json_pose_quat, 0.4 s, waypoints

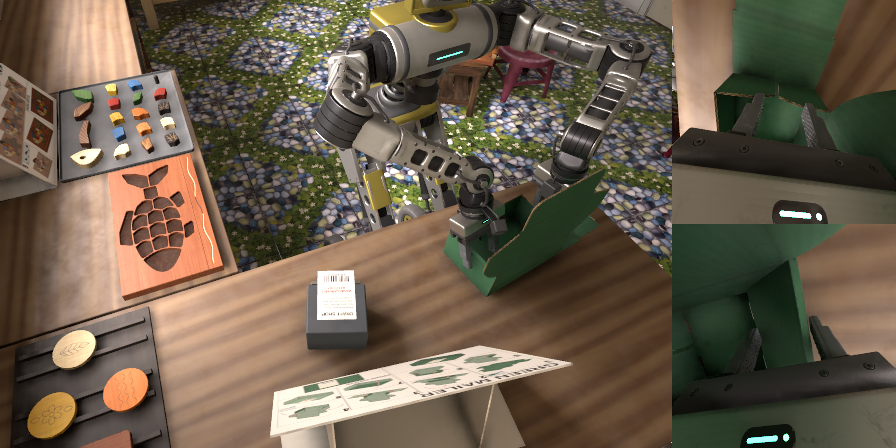R 480 -130 57, 33 11 -94, 7 -99 -9, 64. L 475 61 85, 6 0 -100, 100 7 6, 50. Base. Camera 853 -690 867, -57 30 -77, 46 89 0
{"right": {"position": [0.480, -0.130, 0.057], "rotation": [0.052, -0.984, -0.027, -0.169], "gripper": 0.064}, "left": {"position": [0.475, 0.061, 0.085], "rotation": [0.023, 0.683, 0.729, 0.021], "gripper": 0.050}, "base": [0.000, 0.000, 0.000]}

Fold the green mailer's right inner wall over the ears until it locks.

{"right": {"position": [0.482, -0.130, 0.040], "rotation": [0.008, -0.983, -0.035, -0.180]}, "left": {"position": [0.472, 0.063, 0.070], "rotation": [0.015, 0.684, 0.729, 0.017]}}
